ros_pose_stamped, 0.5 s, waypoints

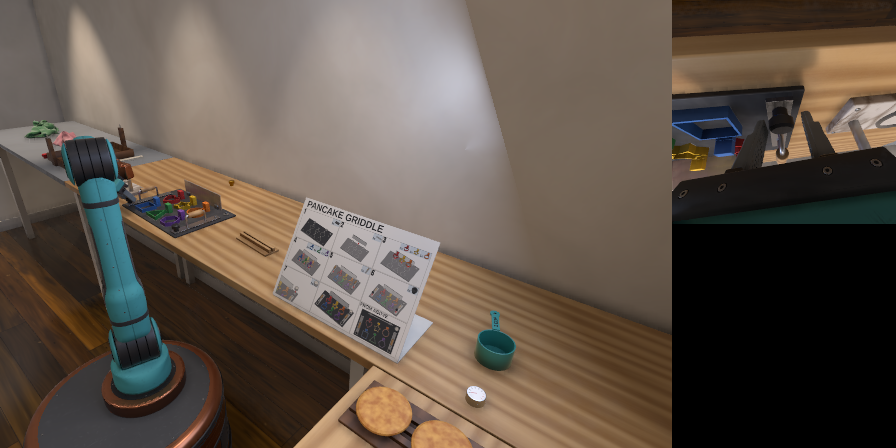R 392 543 40, 60 8 -80, -14 99 -1, 43. Base. Camera -375 -1085 695, 74 52 -43, 58 -81 3
pose: {position: {x: 0.3922, y: 0.5430, z: 0.0404}, orientation: {x: -0.070, y: 0.946, z: 0.019, w: 0.317}}
gripper: {position: 0.0435}
base: {forward: 0.0000, left: 0.0000, turn_left: 0.000}

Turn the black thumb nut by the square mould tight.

pose: {position: {x: 0.3915, y: 0.5437, z: 0.0456}, orientation: {x: -0.318, y: 0.940, z: 0.039, w: 0.121}}
base: {forward: 0.0000, left: 0.0002, turn_left: 0.000}
